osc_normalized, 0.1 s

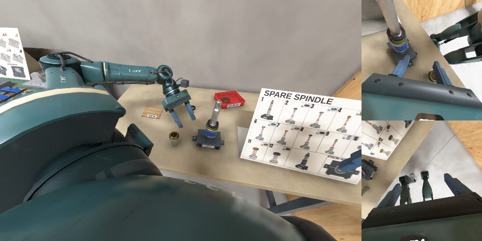R 387 -155 275, 0 0 -100, 0 -100 0, 110. L 347 293 136, -6 -72 -70, -100 10 -1, 61. Base. Head 46 46. Camera 85 58 503, 48 50 -72, 72 -69 0

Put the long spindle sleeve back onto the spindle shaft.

[0.000, 0.000, 0.000, 0.000, 0.000, 0.000, -1.00, -0.087, 0.054, -0.045, -0.037, 0.004, 0.007, -0.11, 0.000, 0.000, 0.000, 0.000, 0.000]
